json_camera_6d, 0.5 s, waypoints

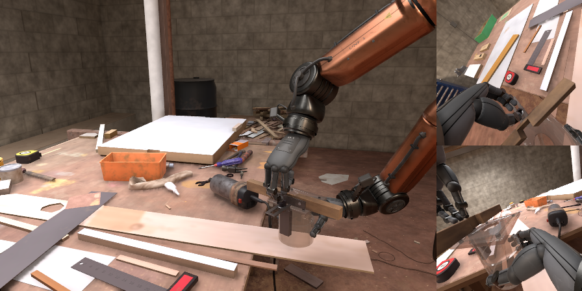R 171 172 680, -70 51 -50, -66 -21 72, 71, tips 13 -2 105, 17 81 105, 3 81 105, -11 80 102. L 120 91 612, 10 92 38, 68 -34 65, 12, tips 13 -27 105, 20 -52 105, 5 -51 105, -9 -34 55. Camera 1175, -1 -96 -28
{"right": {"position": [0.171, 0.172, 0.680], "rotation": [-0.263, -0.831, -0.490, -0.664, -0.213, 0.717], "gripper": 0.071, "thumb": [0.013, -0.002, 0.105], "index": [0.017, 0.081, 0.105], "middle": [0.003, 0.081, 0.105], "ring": [-0.011, 0.080, 0.102]}, "left": {"position": [0.120, 0.091, 0.612], "rotation": [-0.730, -0.192, 0.656, 0.676, -0.340, 0.654], "gripper": 0.012, "thumb": [0.013, -0.027, 0.105], "index": [0.020, -0.052, 0.105], "middle": [0.005, -0.051, 0.105], "ring": [-0.009, -0.034, 0.055]}}

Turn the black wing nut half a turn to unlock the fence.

{"right": {"position": [0.171, 0.171, 0.680], "rotation": [-0.261, -0.832, -0.490, -0.664, -0.213, 0.716], "gripper": 0.056, "thumb": [0.014, 0.036, 0.101], "index": [0.017, 0.057, 0.105], "middle": [0.003, 0.069, 0.105], "ring": [-0.011, 0.074, 0.102]}, "left": {"position": [0.120, 0.102, 0.615], "rotation": [-0.727, -0.192, 0.660, 0.679, -0.341, 0.650], "gripper": 0.012, "thumb": [0.013, -0.027, 0.105], "index": [0.020, -0.052, 0.105], "middle": [0.005, -0.051, 0.105], "ring": [-0.009, -0.034, 0.055]}}
